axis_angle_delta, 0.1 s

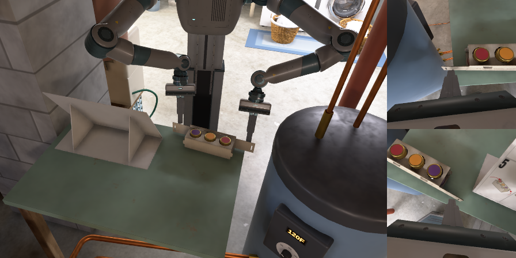R 441 -104 57, 38 3 -92, 7 -100 -1, 0. L 537 198 53, 48 -8 -88, -16 -99 1, 0. Base. Camera 1497 -34 951, -75 -1 -67, -4 100 3

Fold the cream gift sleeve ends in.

right position: 2.3 -1.1 -0.5; rotation: -0.50 -0.81 -0.31 0.1; gripper: 0.0
left position: 2.2 0.1 0.0; rotation: 0.59 0.39 0.71 0.7; gripper: 0.0
